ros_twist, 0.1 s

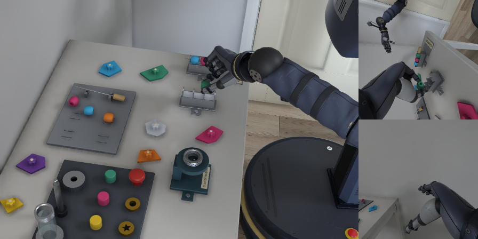R 543 -223 169, 47 64 -61, 88 -26 40, 96, tips 15 -12 123, 21 106 124, 4 106 125, -13 107 122, -28 104 102. L 467 236 72, 65 -8 -75, 12 99 0, 8, tips 16 -30 124, 16 -60 126, 6 -45 63, -10 -43 56, -22 -42 51. Camera 559 1165 866, -2 -71 -70, -100 -1 5

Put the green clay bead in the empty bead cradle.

right_twist: {linear: {x: 0.000, y: 0.000, z: 0.000}, angular: {x: 0.00, y: 0.00, z: 0.00}}
right_gripper: {position: 0.096}
right_thumb: {thumb_x: 0.000, thumb_y: 0.000, thumb_z: 0.000}
right_index: {index_x: 0.000, index_y: 0.000, index_z: 0.000}
right_middle: {middle_x: 0.000, middle_y: 0.000, middle_z: 0.000}
right_ring: {ring_x: 0.000, ring_y: 0.000, ring_z: 0.000}
right_little: {little_x: 0.000, little_y: 0.000, little_z: 0.000}
left_twist: {linear: {x: -0.031, y: -0.015, z: -0.014}, angular: {x: 0.00, y: 0.00, z: 0.00}}
left_gripper: {position: 0.000}
left_thumb: {thumb_x: 0.000, thumb_y: 0.000, thumb_z: 0.000}
left_index: {index_x: 0.000, index_y: 0.000, index_z: 0.000}
left_middle: {middle_x: 0.000, middle_y: 0.000, middle_z: 0.000}
left_ring: {ring_x: 0.000, ring_y: 0.000, ring_z: 0.000}
left_little: {little_x: 0.000, little_y: 0.000, little_z: 0.000}
